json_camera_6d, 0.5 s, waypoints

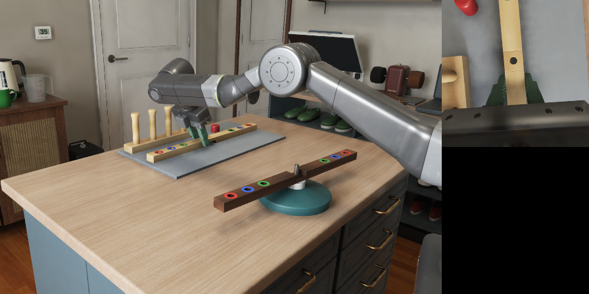R -60 -20 1167, 25 77 59, 73 25 -63, 29. Base. Camera 397, 3 -94 -33
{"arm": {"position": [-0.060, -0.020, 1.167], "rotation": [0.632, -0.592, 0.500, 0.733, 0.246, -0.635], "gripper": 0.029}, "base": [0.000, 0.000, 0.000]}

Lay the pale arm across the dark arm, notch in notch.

{"arm": {"position": [-0.038, -0.073, 1.118], "rotation": [0.550, -0.616, 0.563, 0.807, 0.221, -0.547], "gripper": 0.000}, "base": [0.000, 0.000, 0.000]}
